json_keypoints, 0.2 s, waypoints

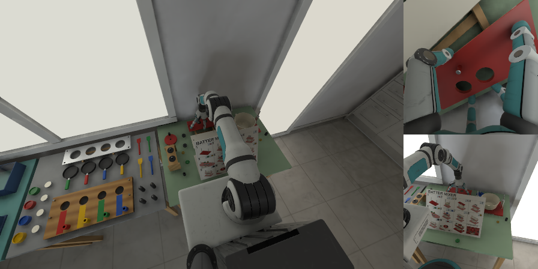R 744 -56 840, 0 0 -100, 100 -2 0, 101, tips 0 -63 147, 103 -33 137, 31 47 147, -31 47 147, -104 -34 136. Base. Camera 14 166 1794, 53 -16 -83, -28 -96 0
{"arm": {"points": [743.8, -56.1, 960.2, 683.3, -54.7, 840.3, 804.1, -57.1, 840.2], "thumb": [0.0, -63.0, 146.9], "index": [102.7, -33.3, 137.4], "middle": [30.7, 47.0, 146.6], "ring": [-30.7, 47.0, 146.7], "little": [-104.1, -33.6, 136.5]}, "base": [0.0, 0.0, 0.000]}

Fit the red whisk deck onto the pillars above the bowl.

{"arm": {"points": [741.6, -62.2, 1008.6, 688.6, -57.9, 888.7, 794.2, -66.2, 888.5], "thumb": [0.0, -37.5, 142.9], "index": [97.4, -31.5, 140.9], "middle": [22.2, 26.5, 142.6], "ring": [-22.3, 27.8, 142.8], "little": [-98.8, -31.8, 139.8]}, "base": [0.1, -0.2, 0.000]}
